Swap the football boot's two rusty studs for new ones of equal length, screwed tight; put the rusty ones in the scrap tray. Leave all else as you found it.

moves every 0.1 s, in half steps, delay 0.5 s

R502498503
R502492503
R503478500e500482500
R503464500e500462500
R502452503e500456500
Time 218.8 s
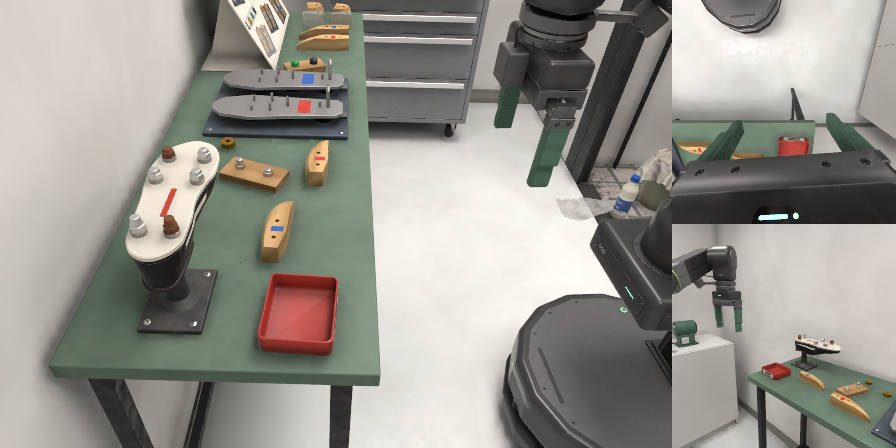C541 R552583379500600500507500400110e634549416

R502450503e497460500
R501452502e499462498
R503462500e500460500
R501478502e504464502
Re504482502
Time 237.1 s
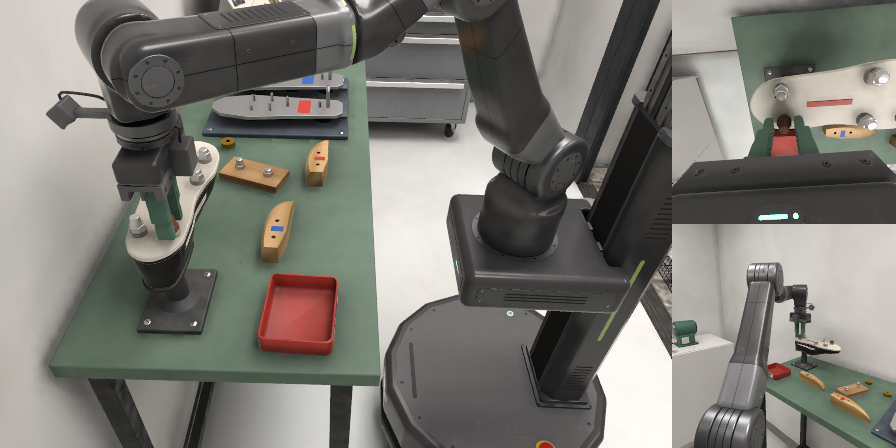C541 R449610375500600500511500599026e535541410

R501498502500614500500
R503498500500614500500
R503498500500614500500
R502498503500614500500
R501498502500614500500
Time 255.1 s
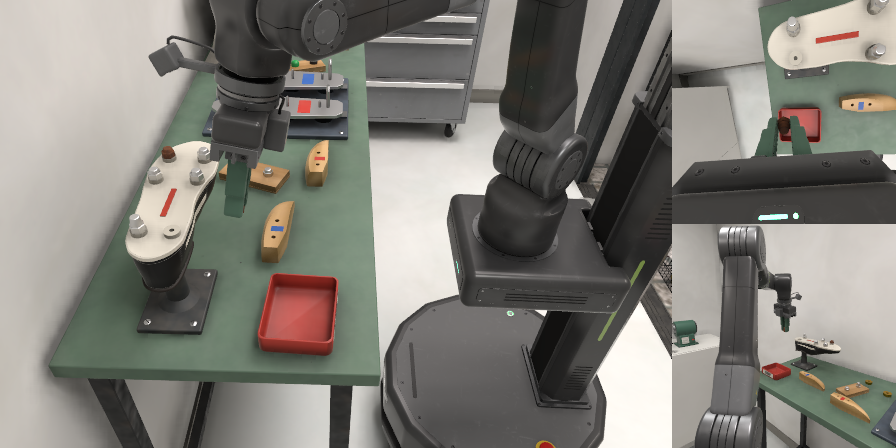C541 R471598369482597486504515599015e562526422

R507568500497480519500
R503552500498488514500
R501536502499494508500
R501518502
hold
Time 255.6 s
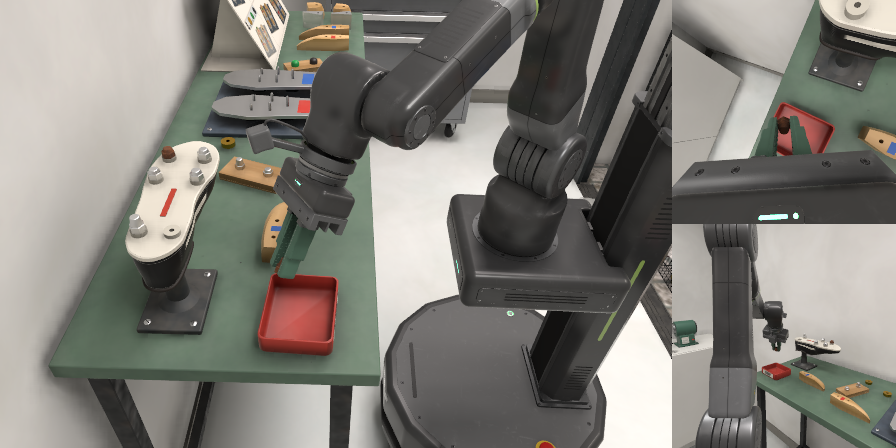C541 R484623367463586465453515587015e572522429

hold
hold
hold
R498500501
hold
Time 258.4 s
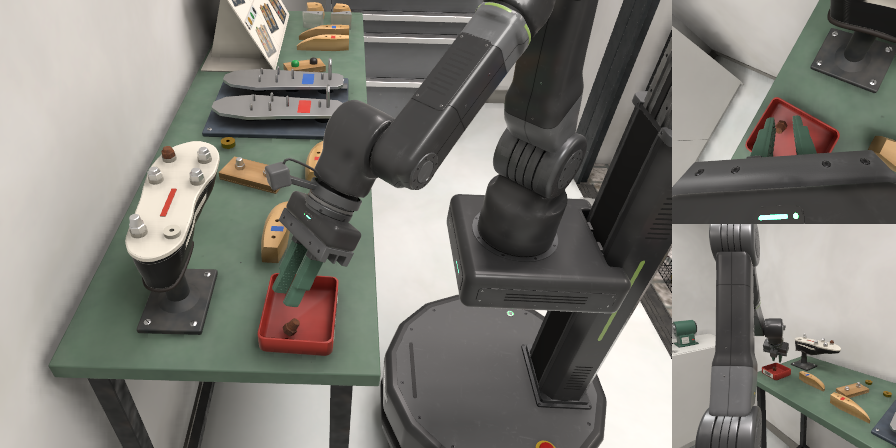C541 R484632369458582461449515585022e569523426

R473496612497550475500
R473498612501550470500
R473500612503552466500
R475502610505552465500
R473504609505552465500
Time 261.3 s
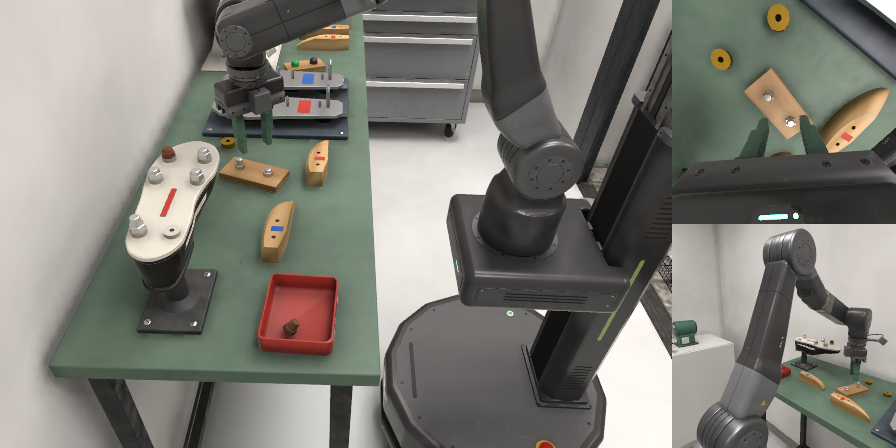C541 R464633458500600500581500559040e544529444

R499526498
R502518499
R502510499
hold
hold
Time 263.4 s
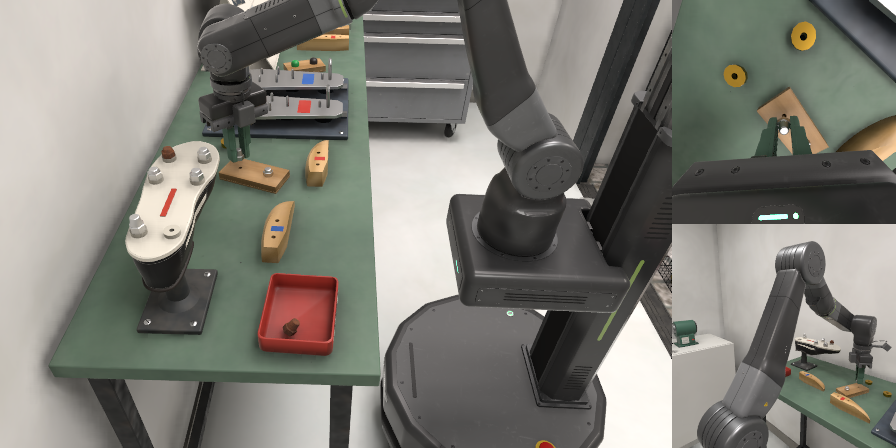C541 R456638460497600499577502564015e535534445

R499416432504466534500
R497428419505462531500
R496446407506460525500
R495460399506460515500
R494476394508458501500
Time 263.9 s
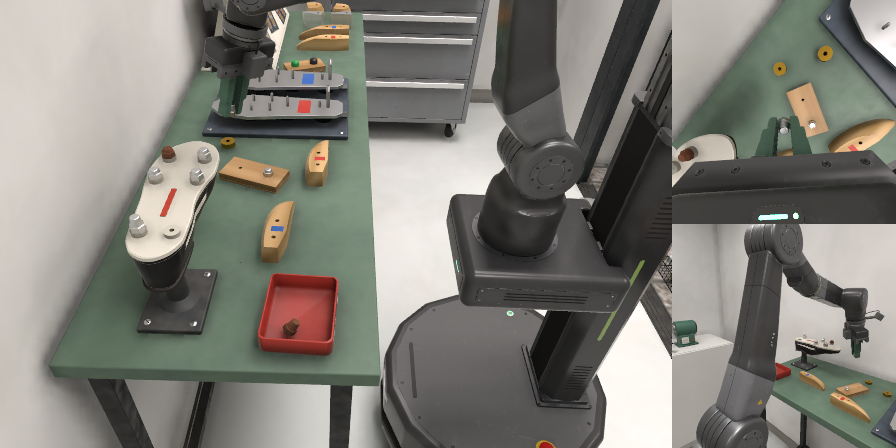C541 R455611452471596498560520578015e556524444

R493488395512458486500
R493494395516460477500
R494496394516462474500
R496498396518462473500
R495500399518464473500
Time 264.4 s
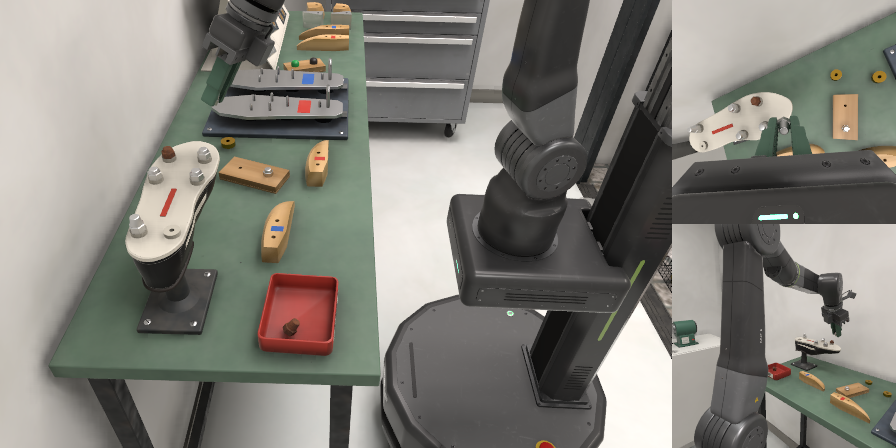C541 R454596431453588490526525593015e571521441

R495504401516468474500
R495510406514470475500
R497516419511476480500
R500522437507482485500
R501526463504488492500
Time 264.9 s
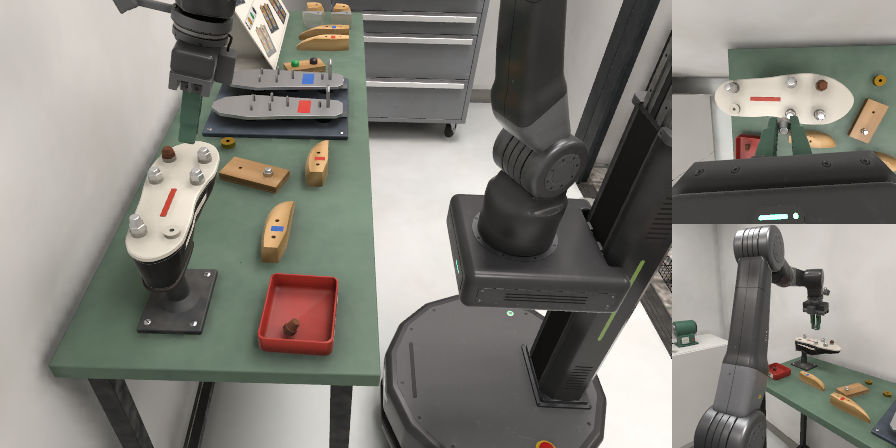C541 R451594398479597491489507599015e555526430

R501526480502492496500
R501514494
hold
hold
hold
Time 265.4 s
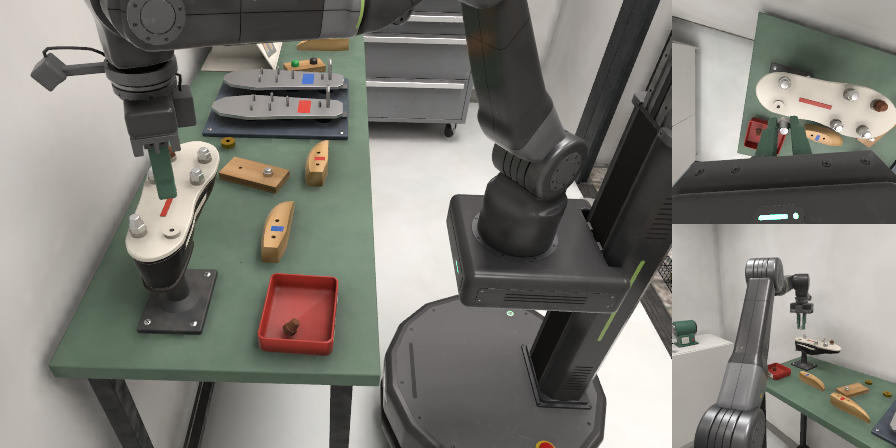C541 R450598376499600499467500594015e537539413

hold
hold
hold
R502498503
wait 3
R501512502
R498526501
R498532501
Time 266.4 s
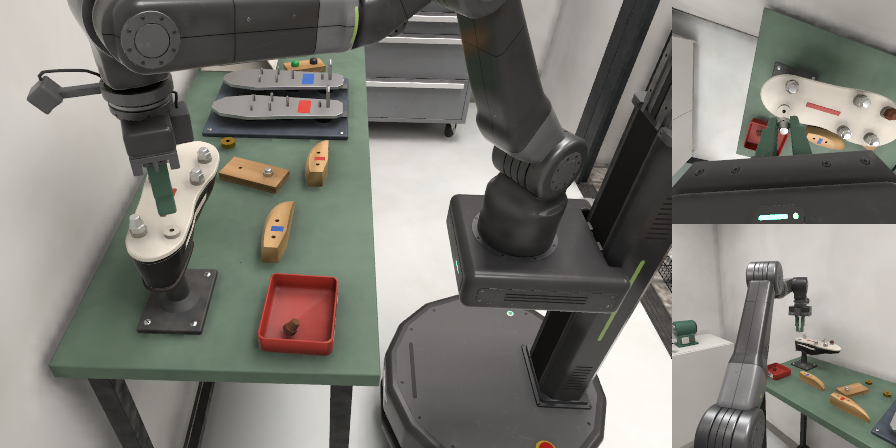C541 R450601375500600500465500594015e535541411

R501528502
R501522502
R501514502
R501508502
hold
hold
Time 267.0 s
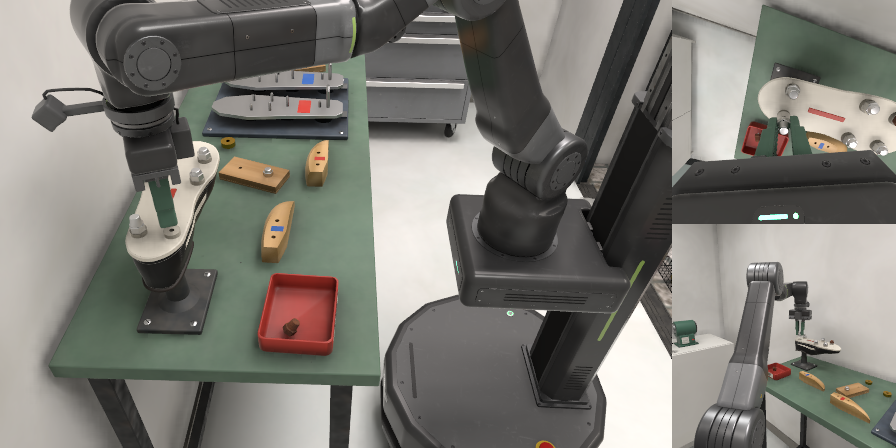C541 R449607375500600500465500594015e535541410

R501500502500548500500
R501500502500594500500
R501500502500608500500
R501500502500610500500
R501500502500610500500
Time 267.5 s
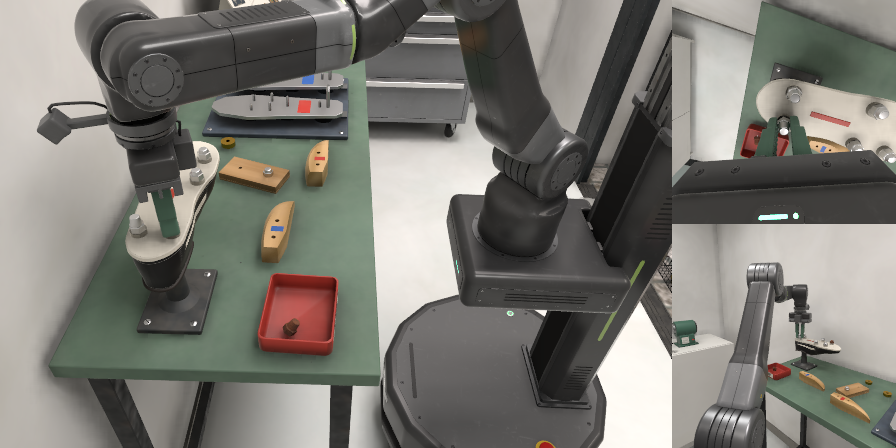C541 R449610375500600500465500594015e534542410

R501500502500610500500
R501500502500610500500
R500500500500610500500
R500500500500610500500
R500500500500610500500
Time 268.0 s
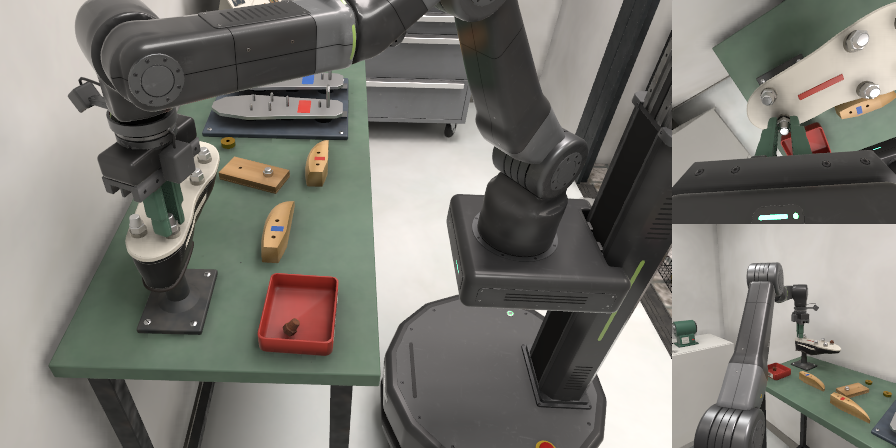C541 R449610375500600500549500587015e534542410

R500500500500610500500
R499500498498610501500
R499500498498610501500
R497500500500610500500
R497500500498612501500
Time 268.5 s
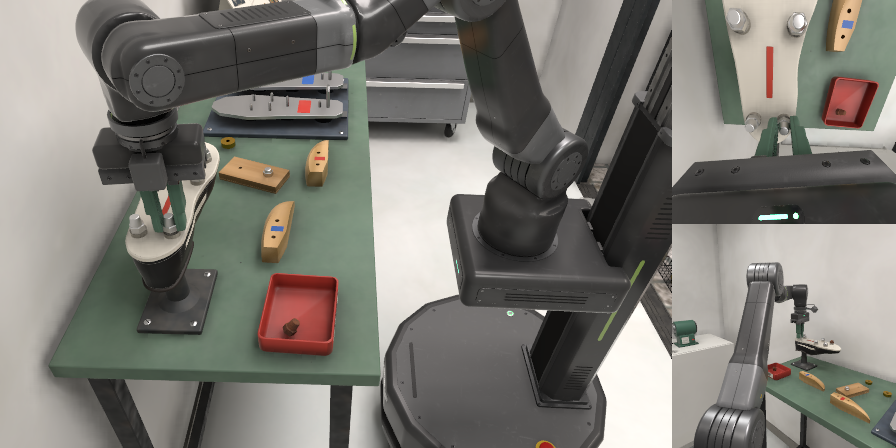C541 R449610375500600500600500502015e534542410

R497500500498612501500
R497500500498610501500
R498500501500610503500
R498500501501610502500
R497500502500610500500
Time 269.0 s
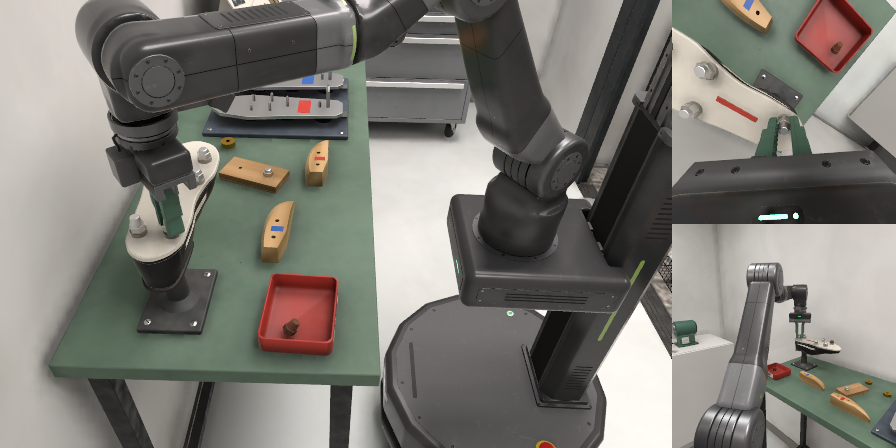C541 R450610375501600500552500414015e534542410

R497500502498610501500
R497500502500610503500
R497500502501610502500
R498500504500610500500
R500500503498612501500
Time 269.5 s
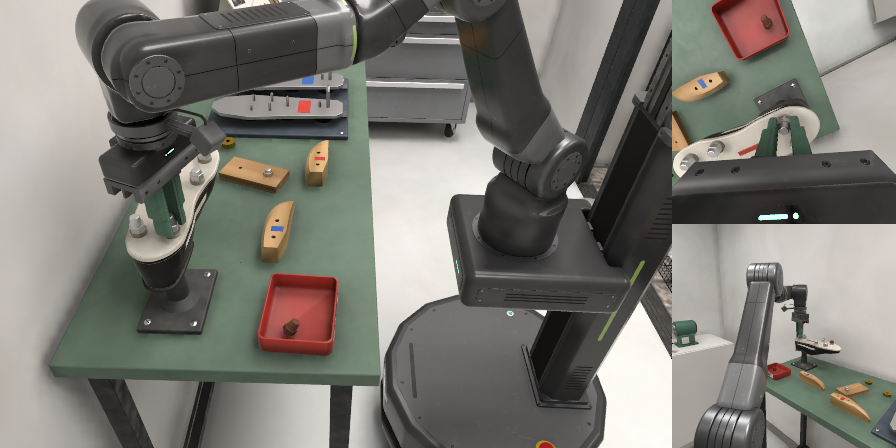C541 R450610374500600500452500413015e534542410

R500500503501612502500
R500500503500610500500
R500500503500602500500
R500500503500564500500
hold
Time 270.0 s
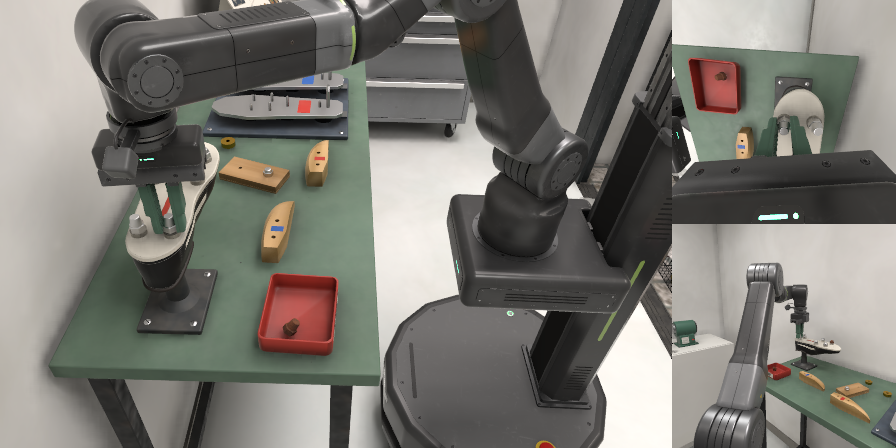C541 R449610374500600500400500498015e534542410

hold
hold
R501500504500500500511
hold
hold
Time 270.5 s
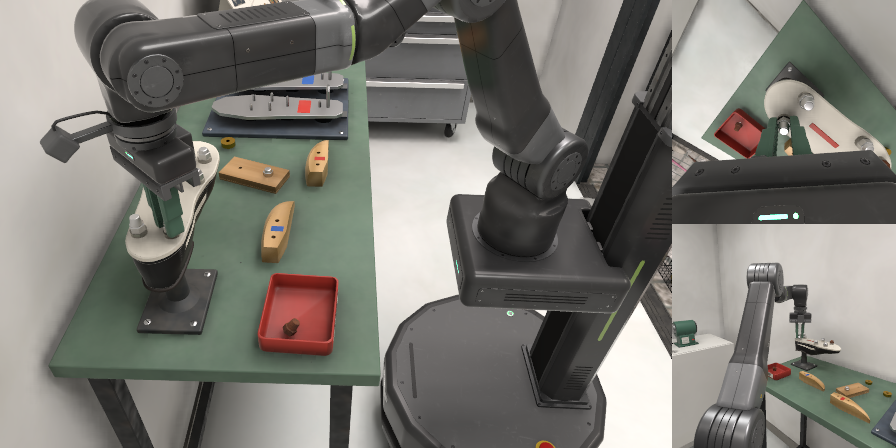C541 R449610374500600500429500570015e534542410

hold
R501500502
hold
R503496500501474502500
R504496502501428502500
R504498502500396500500
R502498503500388500500
R502498503500386500500
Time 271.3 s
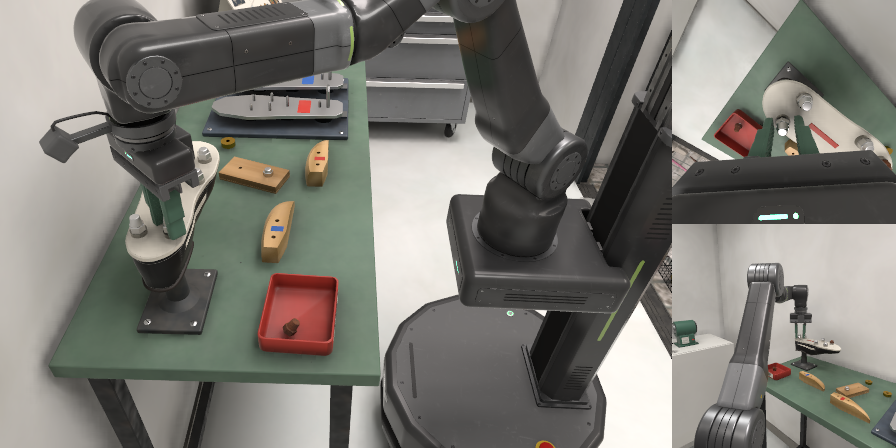C541 R449611375500600500430500571026e534542410

R504496502500386500500
R503496500500386500500
R501498502500386500500
R502498503500386500500
R502498503500386500500
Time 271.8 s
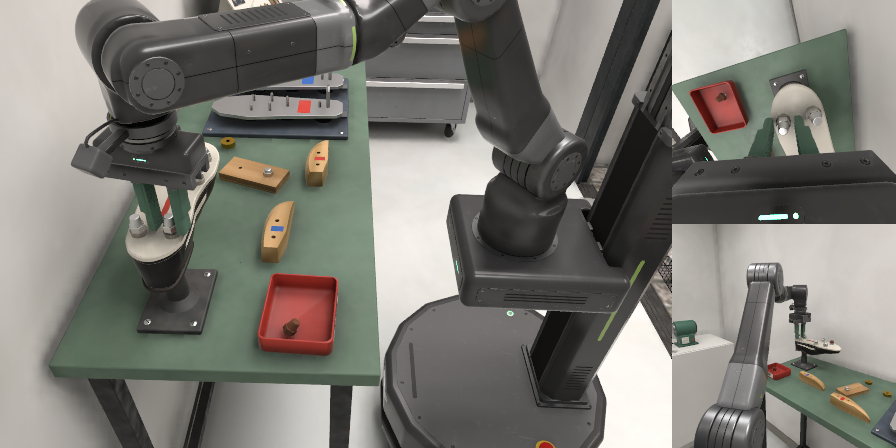C541 R449610375500600500402500521026e535542410

R503498500500386500500
R503498500500386500500
R501498502500386500500
R502498503500386500500
R502498503500386500500
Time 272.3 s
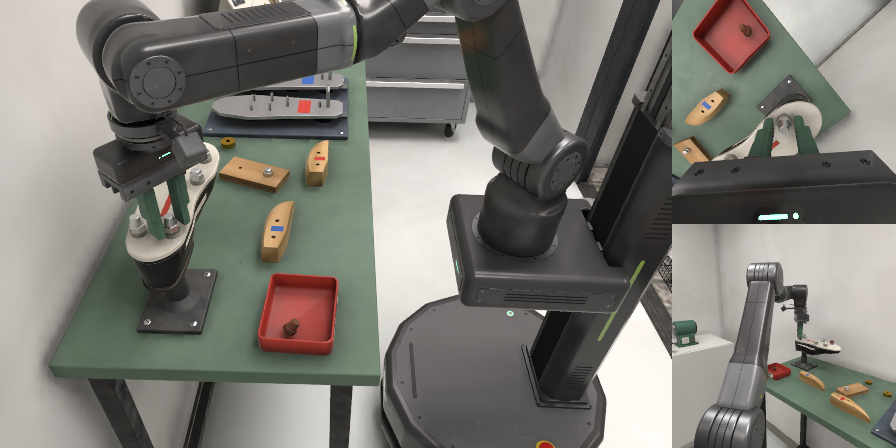C541 R449610375500600500436500423026e535541410

R501498502500386500500
R501498502500386500500
R503498500501386502500
R504498502501388502500
R502498503500388500500
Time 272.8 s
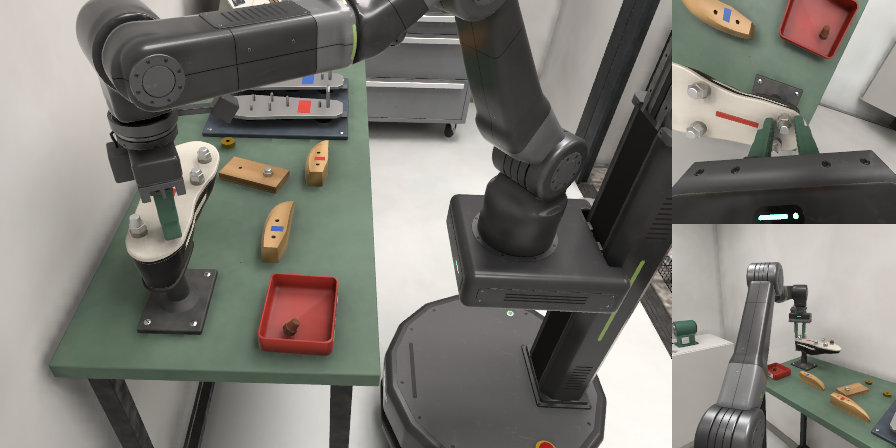C541 R449610375500600500539500408026e535541410

R501498502500386500500
R501498502500386500500
R503498500500386500500
R501498502498386501500
R501498502498412501473
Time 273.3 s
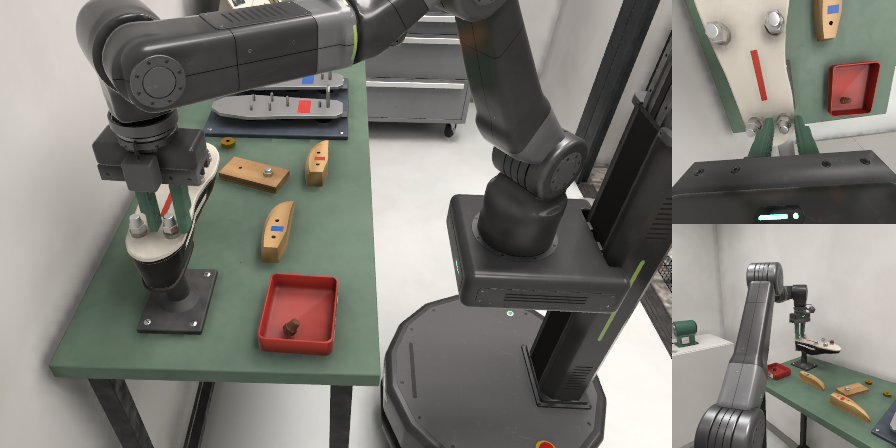C541 R450610375500600500600500503026e535541410

R502498503500458500500
hold
hold
hold
hold
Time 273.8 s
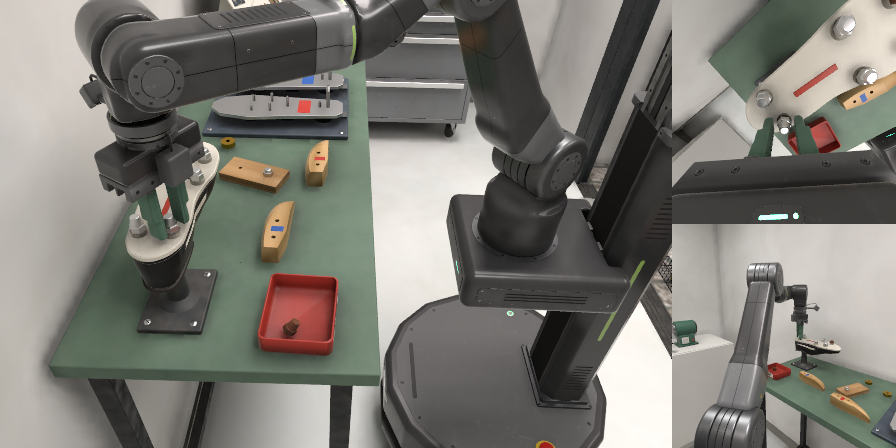C541 R449610375500600500544500590026e535541410

hold
hold
R502498503500548500500
R502498503500596500500
R502498503500612500500
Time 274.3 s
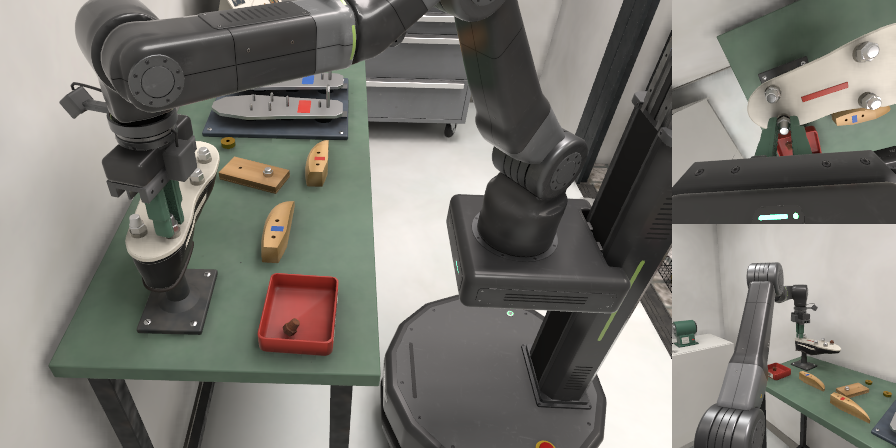C541 R449610375500600500527500596015e535541410

R501498502500614500500
R501498502500614500500
R501498502500614500500
R501498502500614500500
R501498502500614500500
R501498502500614500500
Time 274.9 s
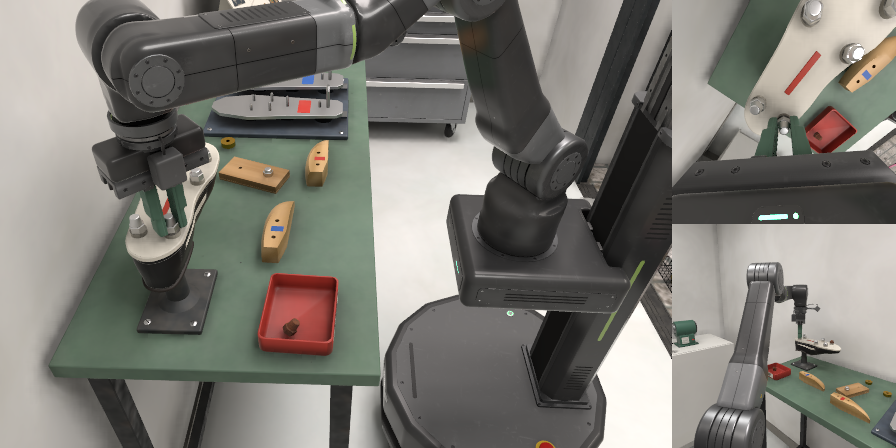C541 R449610375500600500582500558015e535541410

R501498502500614500500
R501498502500614500500
R501498502500614500500
R501498502500614500500
R501498502500614500500
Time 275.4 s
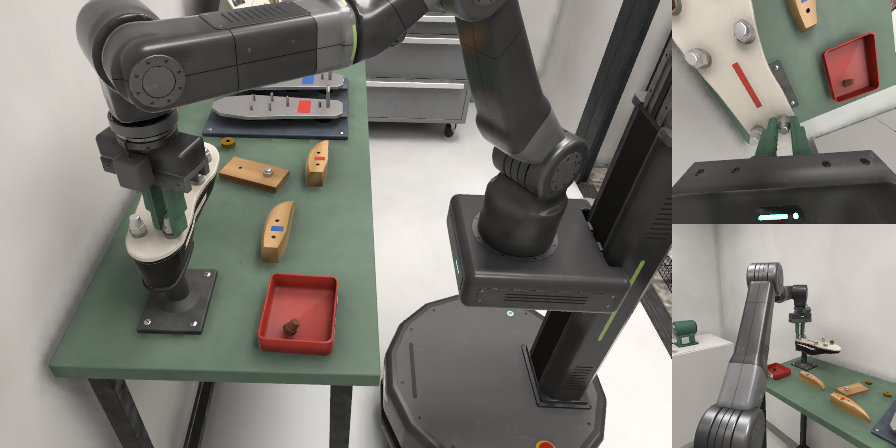C541 R449610375500600500593500464015e535541410

R501498502500614500500
R501498502500614500500
R501498502500614500500
R501498502500614500500
R502498503500614500500
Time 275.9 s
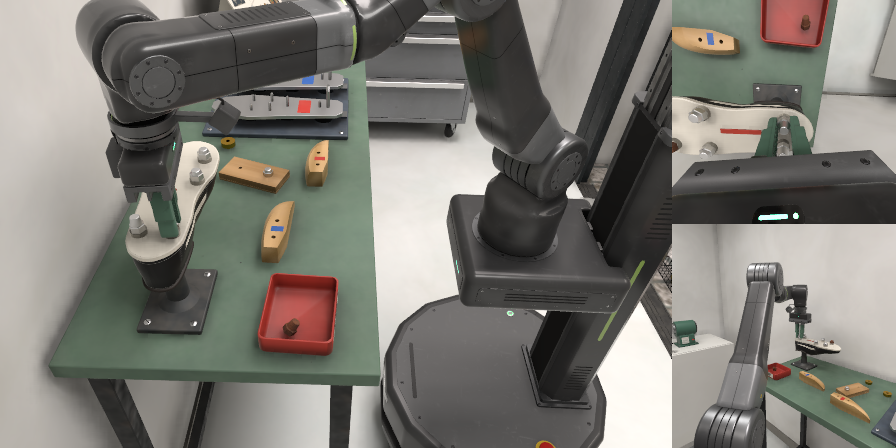C541 R450610375500600500500500400015e535541410

R502498503500614500500
R502498503500614500500
R502498503500614500500
R502498503500614500500
R502498503500606500511
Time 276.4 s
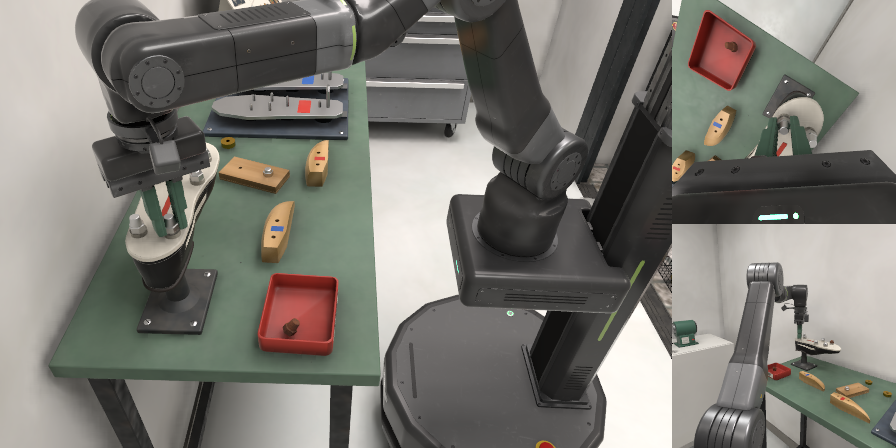C541 R450610375500600500411500454015e535542410

R502498503500566500500
hold
hold
R501498502500492500500
R501498502500452500500
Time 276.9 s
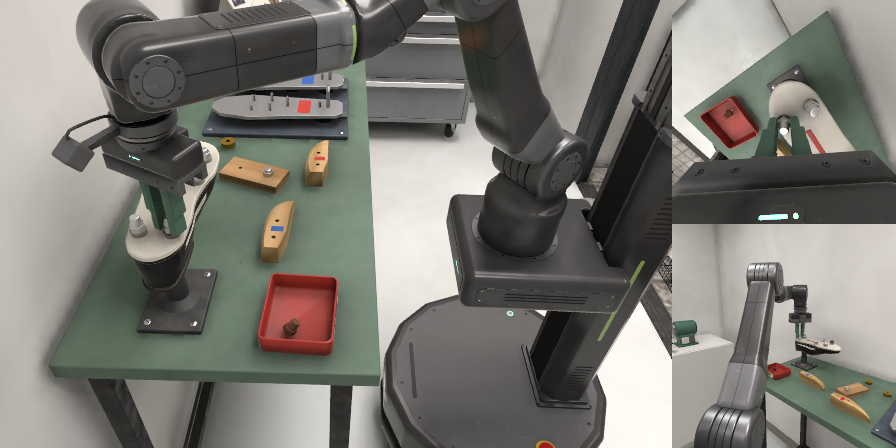C541 R449610375500600500418500557015e535541410

R503498500500408500500
R503498500500388500500
R501498502500386500500
R502498503500386500500
R502498503500386500500
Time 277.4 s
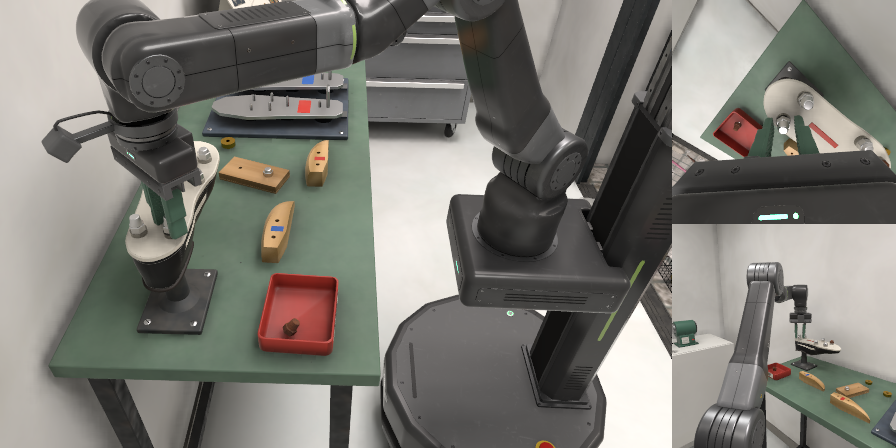C541 R449610375500600500425500566026e535541410

R503498500498386501500
R503498500498386501500
R502498503500386500500
R501498502500386500500
R501498502500388500500
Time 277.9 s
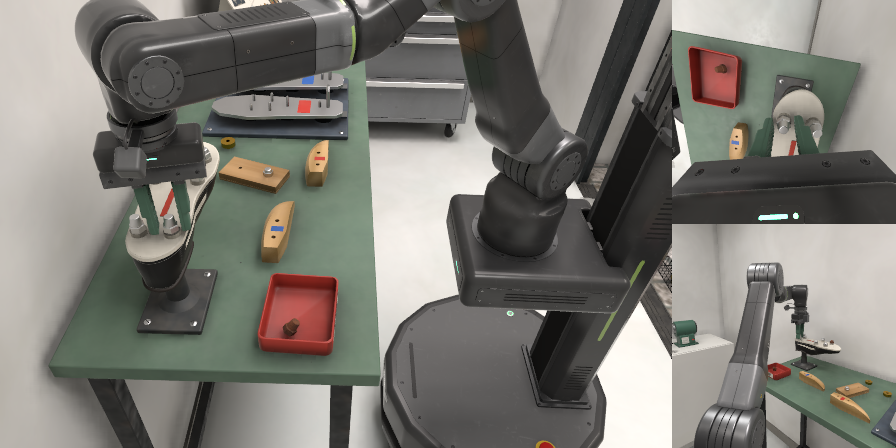C541 R449610375500600500403500478026e535542410

R502498503501388502500
R502498503501386502500
R503498500500386500500
R503498500500386500500
R501498502500386500500
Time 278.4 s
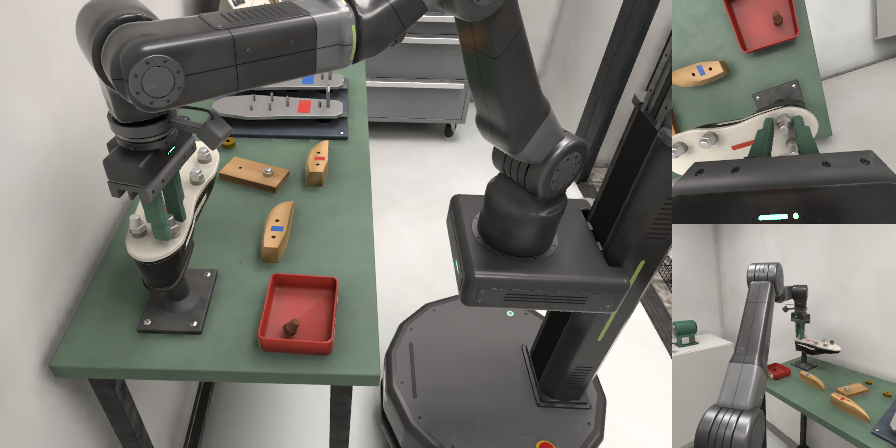C541 R449610375500600500485500401026e535541410

R501498502500386500500
R501498502500386500500
R502498503500386500500
R502498503500386500500
R503498500500386500500
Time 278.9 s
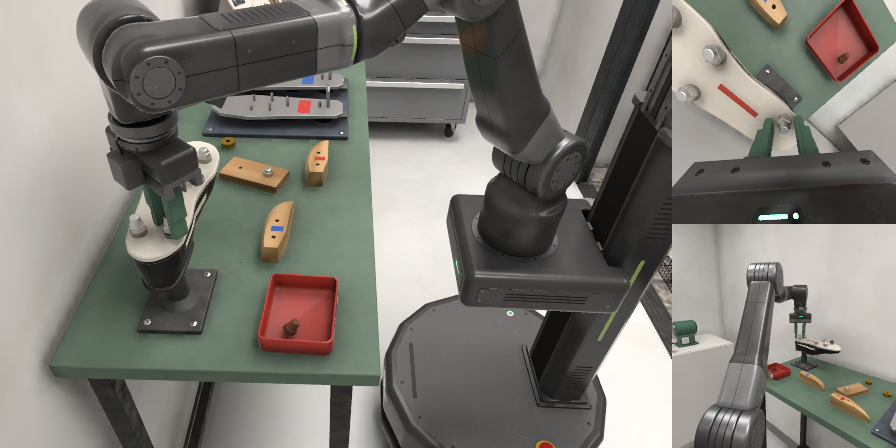C541 R449610375500600500581500441026e535541410

R503498500498386501500
R502498503498386501500
R502498503501394502473
R501498502501434502500
hold
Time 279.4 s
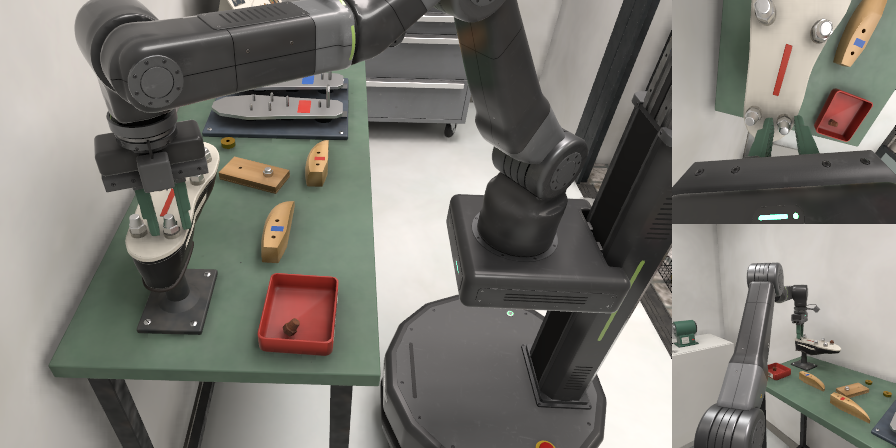C541 R449610375500600500589500545026e534542410

hold
hold
hold
hold
hold
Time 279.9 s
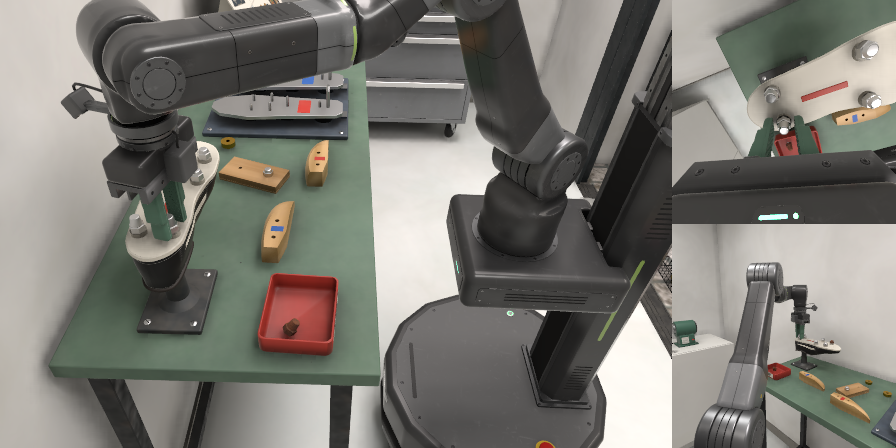C541 R449610375500600500527500596026e535541410

R504498502500548500500
R504498502500596500500
R504498502500612500500
R501498502498614501500
R501498502498614501500
R501498502498614501500
R501498502500614500500
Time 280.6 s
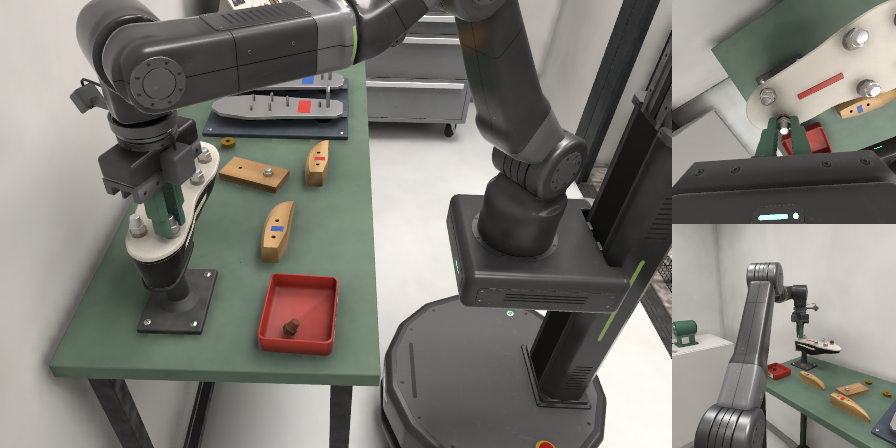C541 R449610375500600500550500587015e535541410

R501498502500614500500
R501498502498614501500
R501498502498614501500
R501498502498614501500
R501498502498614501500
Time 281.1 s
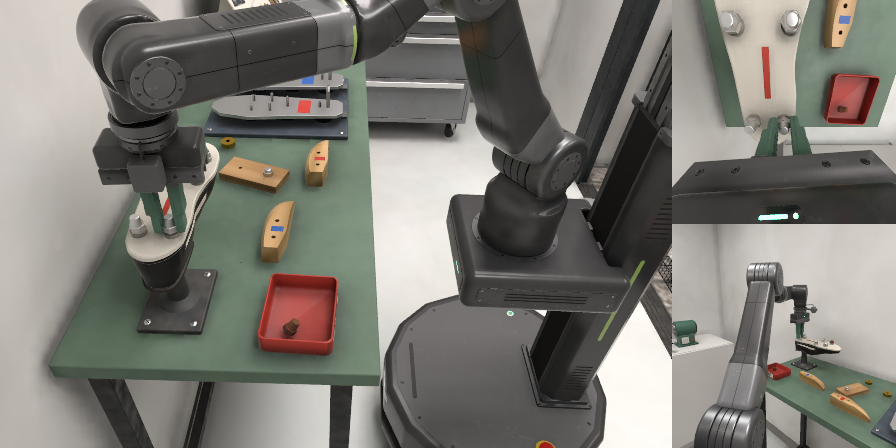C541 R449610375500600500600500496015e535541410

R501498502500614500500
R501498502500614500500
R501498502498614501500
R501498502498614501500
R501498502500614500500
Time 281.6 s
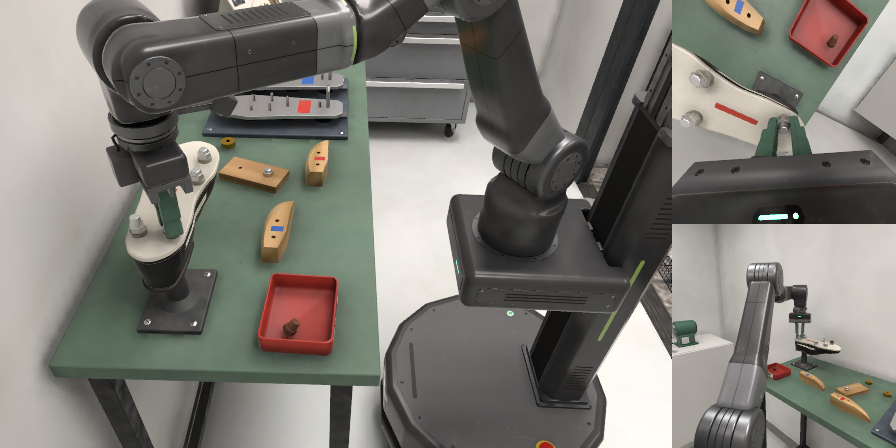C541 R450610375500600500552500415015e535541410

R501498502500614500500
R502498503500614500500
R502498503500614500500
R502498503500614500500
R502498503500614500500
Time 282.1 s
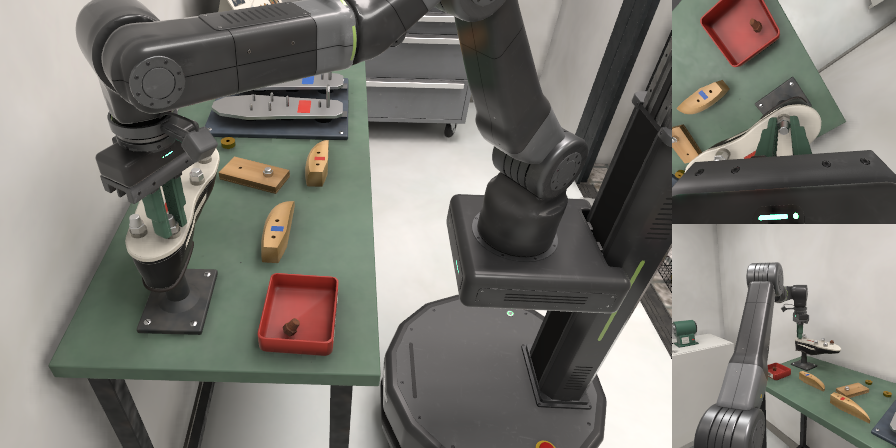C541 R450610375500600500439500421015e535541410

R502498503500614500500
R502498503500606500511
R502498503500566500500
hold
hold
